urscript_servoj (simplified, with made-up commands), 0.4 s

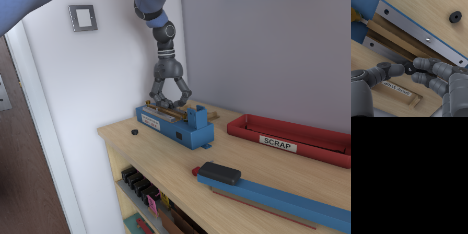R joints 124 7 -120 96 -61 31 63, 750 97 77, 0 0 -100, -42 91 1, 13, tips 0 -20 158, 15 16 160, -15 15 160. Torso joints 456. Camera 263 -570 339, 56 75 -35, 77 -62 -10
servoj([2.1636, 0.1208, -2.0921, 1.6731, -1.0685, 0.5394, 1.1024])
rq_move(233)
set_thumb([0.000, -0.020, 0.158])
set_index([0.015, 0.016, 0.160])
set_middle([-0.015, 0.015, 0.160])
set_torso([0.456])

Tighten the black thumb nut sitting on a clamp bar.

servoj([2.1347, 0.1293, -2.0453, 1.6639, -1.1344, 0.5177, 1.4298])
rq_move(255)
set_thumb([0.000, 0.000, 0.146])
set_index([0.015, -0.001, 0.151])
set_middle([-0.015, -0.002, 0.151])
set_torso([0.455])
